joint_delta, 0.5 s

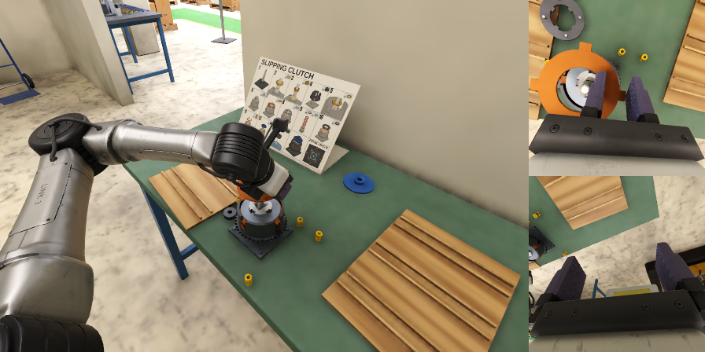R joints 128 7 -104 66 -52 99 -123, 534 1 392, 0 0 -100, 0 -100 0, 94. L joints 115 84 -104 133 -113 81 66, 436 406 188, 55 16 -82, 27 -96 0, 29. Torso joints 261. Base. Camera 203 72 569, 39 65 -65, 86 -52 0

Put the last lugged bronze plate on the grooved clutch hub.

L436509470512428435517489 B500500500
